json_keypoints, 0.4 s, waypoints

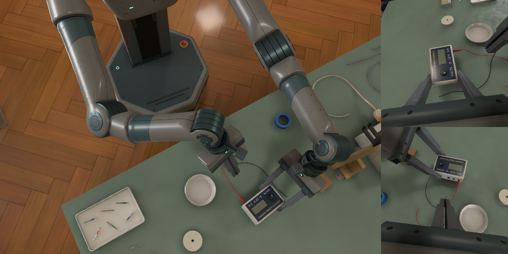R 765 32 85, 38 22 -90, 35 -93 -8, 4. L 882 114 55, 20 -52 -83, -97 -24 -9, 70. Camera 872 -158 1043, -29 12 -95, 38 92 0
{"right": {"points": [720.3, 5.2, 192.9, 761.2, 43.0, 85.9, 769.8, 20.3, 83.9]}, "left": {"points": [857.6, 176.5, 155.1, 838.0, 103.6, 51.5, 925.1, 124.8, 59.2]}}

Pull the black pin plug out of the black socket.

{"right": {"points": [711.2, 10.4, 196.3, 755.5, 37.4, 87.6, 762.4, 18.6, 87.6]}, "left": {"points": [860.8, 176.8, 129.3, 844.7, 105.2, 26.4, 922.2, 124.4, 32.0]}}
